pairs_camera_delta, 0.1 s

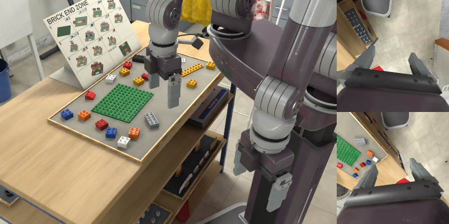R -13 -50 944, -1 78 63, 51 54 -67, 89. L 179 150 733, -1 78 63, 49 55 -68, 94. Base. Camera 832, 1 -78 -62

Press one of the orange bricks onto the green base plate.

R: position x=-16 y=+1 z=+29 rotation rx=+0.1 ry=-5.9 rz=-4.7 grip=-40 | base forward=+0 left=+0 turn_left=+0.0
